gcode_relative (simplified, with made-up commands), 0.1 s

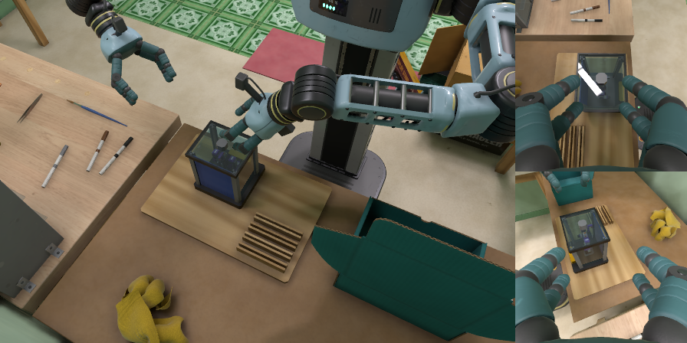R 451 -320 264, 28 76 -59, 94 -34 0, 80, tips 18 -48 131, 19 48 131, -19 48 131, -19 -48 131. L 462 -98 250, 0 -66 -75, -100 1 0, 46, tips 19 31 131, 19 -31 131, -19 -31 131, -19 31 131. Base. Camera 884 183 870, -47 -27 -84, -46 89 -3

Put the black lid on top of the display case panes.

T1 G91 G1 X0.0 Y0.0 Z0.0 A0.0 B0.0 C0.0 S80.3
T2 G91 G1 X0.6 Y16.3 Z6.5 A0.0 B0.0 C0.0 S45.7
